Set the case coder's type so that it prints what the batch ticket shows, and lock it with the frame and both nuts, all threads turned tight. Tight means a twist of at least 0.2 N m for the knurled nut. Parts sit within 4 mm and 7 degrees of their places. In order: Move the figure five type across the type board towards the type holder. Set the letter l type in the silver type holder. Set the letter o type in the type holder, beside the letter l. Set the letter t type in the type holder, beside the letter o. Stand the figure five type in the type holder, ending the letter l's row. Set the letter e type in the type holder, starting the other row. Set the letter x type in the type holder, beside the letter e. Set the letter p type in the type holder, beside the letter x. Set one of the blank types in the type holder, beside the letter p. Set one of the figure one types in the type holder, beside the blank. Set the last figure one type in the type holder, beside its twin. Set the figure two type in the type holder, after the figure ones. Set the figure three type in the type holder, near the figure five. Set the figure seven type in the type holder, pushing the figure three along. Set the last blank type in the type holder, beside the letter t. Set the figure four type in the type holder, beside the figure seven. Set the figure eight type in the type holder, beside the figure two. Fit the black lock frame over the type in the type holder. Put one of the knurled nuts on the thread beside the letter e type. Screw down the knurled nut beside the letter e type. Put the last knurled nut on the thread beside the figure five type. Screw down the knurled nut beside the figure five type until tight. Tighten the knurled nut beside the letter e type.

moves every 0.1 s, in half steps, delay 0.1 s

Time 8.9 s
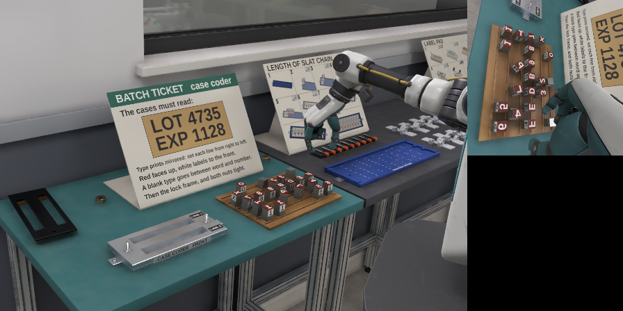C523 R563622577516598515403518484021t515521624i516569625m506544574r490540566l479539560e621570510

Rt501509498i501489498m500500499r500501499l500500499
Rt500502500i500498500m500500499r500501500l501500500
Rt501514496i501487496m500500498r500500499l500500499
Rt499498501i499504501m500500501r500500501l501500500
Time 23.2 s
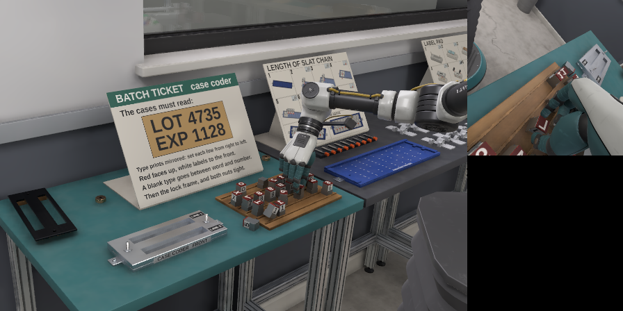C523 R549646565500600500450500414013t515527625i516567625m507543574r490540566l478539560e620581540

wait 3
R499496497
hold
hold
R501496498
hold
Rt500506500i500496500
hold
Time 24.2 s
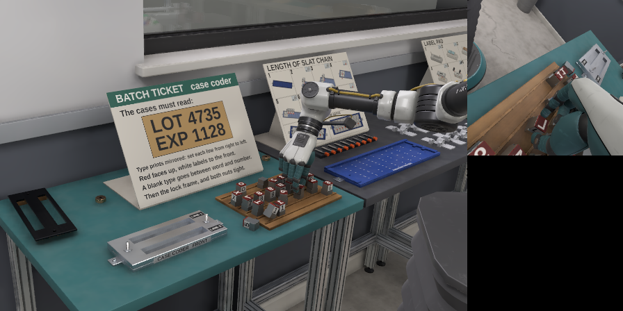C523 R549645565500600500450500414013t515527625i516567625m507543574r490540566l478539560e619581540

Rt500506500i500495500
Rt500506500i500495500
Rt500504499i500496499
Rt501512496i502489496m500500498r500500498l501500498
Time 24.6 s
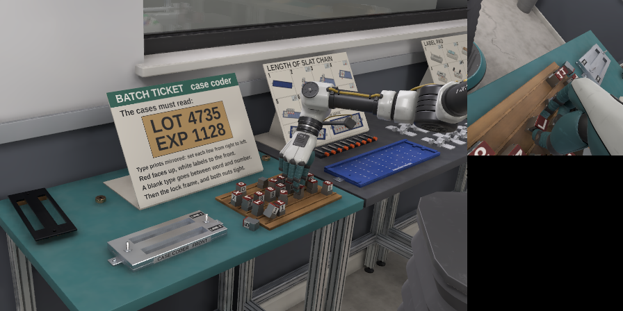C523 R549645565500600500450500414006t515532625i515563626m507543574r490540566l478539560e619581540

Rt502519492i503483493m500500497r500500497
Rt502520492i503481493m500500497r500500497l501500497
R502492496t502520493i503481493m500500497r500500497
R502472496m500500497r500500497l501500497
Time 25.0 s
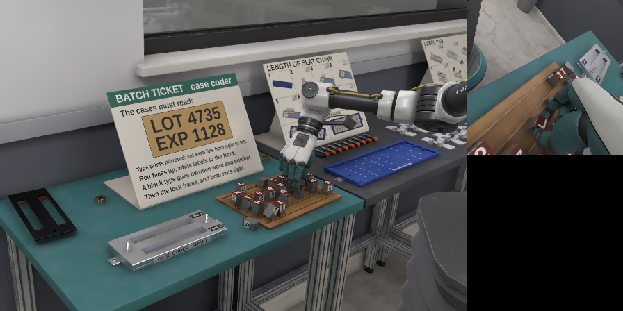C523 R549646565500600500450500414004t516534624i515562625m507543571r490540563l479539557e619581540

R499448497500504500500m500500497r500500497
R485428489502514501500m500500497r500500497l500500498
R468424478503526499500m500500497r500500497l500500498
R450444464503538497500
